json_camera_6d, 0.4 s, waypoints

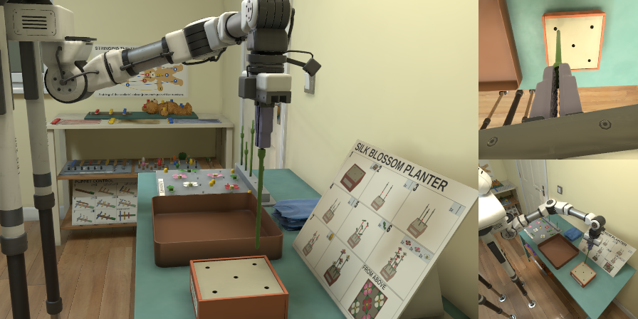R 43 -34 836, -3 97 23, 37 23 -90, 5. Base. Camera 466, 2 -97 -23
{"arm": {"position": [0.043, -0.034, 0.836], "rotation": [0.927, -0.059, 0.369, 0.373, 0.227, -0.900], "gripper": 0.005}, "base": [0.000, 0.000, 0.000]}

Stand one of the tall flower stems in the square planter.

{"arm": {"position": [0.044, -0.011, 0.777], "rotation": [0.928, -0.063, 0.367, 0.372, 0.221, -0.902], "gripper": 0.000}, "base": [0.000, 0.000, 0.000]}
